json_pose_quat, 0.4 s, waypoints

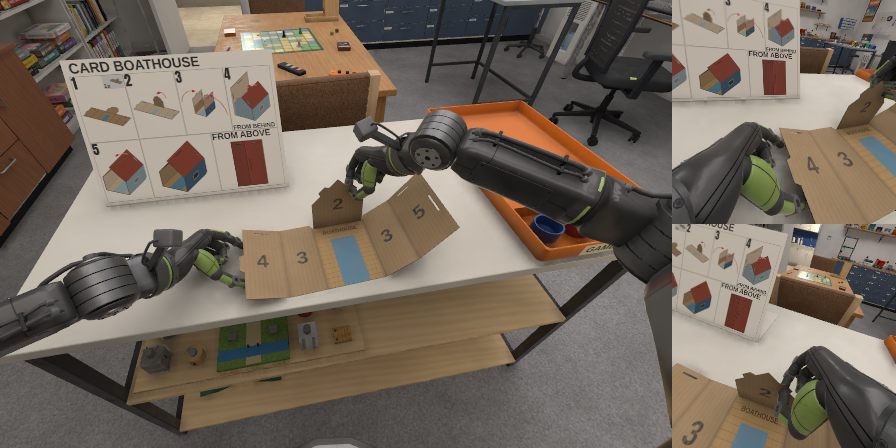R 562 -48 82, -7 42 -90, 99 16 0, 0, tips 18 38 105, 20 51 106, 7 45 63, -10 43 56, -22 41 51. L 449 165 14, 14 -65 -74, -98 -21 -1, 51, tips 15 -2 124, 15 -92 125, 6 -44 74, -10 -40 66, -21 -39 59. Base. Head -2 46. Camera 101 -2 480, 69 -3 -73, -4 -100 0
{"right": {"position": [0.562, -0.048, 0.082], "rotation": [0.165, -0.632, -0.744, -0.143], "gripper": 0.000, "thumb": [0.018, 0.038, 0.105], "index": [0.020, 0.051, 0.106], "middle": [0.007, 0.045, 0.063], "ring": [-0.010, 0.043, 0.056], "little": [-0.022, 0.041, 0.051]}, "left": {"position": [0.449, 0.165, 0.014], "rotation": [0.224, 0.724, -0.589, 0.280], "gripper": 0.051, "thumb": [0.015, -0.002, 0.124], "index": [0.015, -0.092, 0.125], "middle": [0.006, -0.044, 0.074], "ring": [-0.010, -0.040, 0.066], "little": [-0.021, -0.039, 0.059]}, "base": [0.000, 0.000, 0.000], "head": [-0.039, 0.811]}

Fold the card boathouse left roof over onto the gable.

{"right": {"position": [0.561, -0.048, 0.077], "rotation": [0.166, -0.632, -0.744, -0.140], "thumb": [0.019, 0.051, 0.097], "index": [0.022, 0.039, 0.098], "middle": [0.007, 0.044, 0.063], "ring": [-0.010, 0.042, 0.056], "little": [-0.021, 0.041, 0.051]}, "left": {"position": [0.453, 0.149, 0.041], "rotation": [0.245, 0.715, -0.580, 0.304], "thumb": [0.014, -0.002, 0.125], "little": [-0.021, -0.039, 0.060]}, "head": [-0.041, 0.810]}
